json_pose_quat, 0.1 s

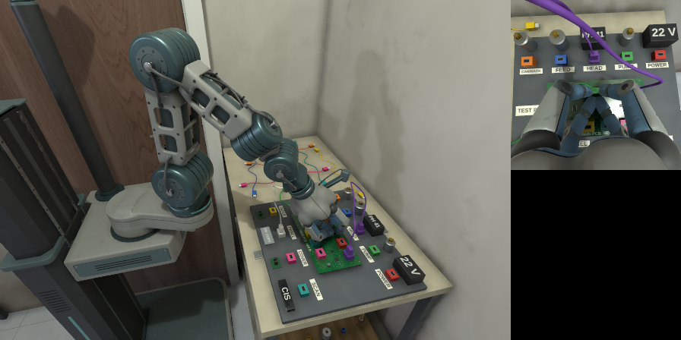R 560 -163 49, 51 -3 -86, -65 -68 -36, 9, tips 0 -19 157, 19 0 158, 0 9 153, -9 0 153. Base. Camera 295 -598 562, 14 82 -56, 98 -20 -5
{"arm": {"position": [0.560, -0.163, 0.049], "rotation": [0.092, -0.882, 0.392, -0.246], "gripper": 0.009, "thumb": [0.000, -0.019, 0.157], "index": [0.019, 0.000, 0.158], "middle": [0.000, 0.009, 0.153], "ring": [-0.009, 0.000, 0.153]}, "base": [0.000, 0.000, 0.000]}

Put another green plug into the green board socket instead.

{"arm": {"position": [0.560, -0.162, 0.040], "rotation": [0.086, -0.876, 0.407, -0.244], "gripper": 0.000, "thumb": [0.000, 0.000, 0.147], "index": [-0.010, 0.000, 0.141], "middle": [0.000, -0.008, 0.142], "ring": [0.008, 0.000, 0.142]}}
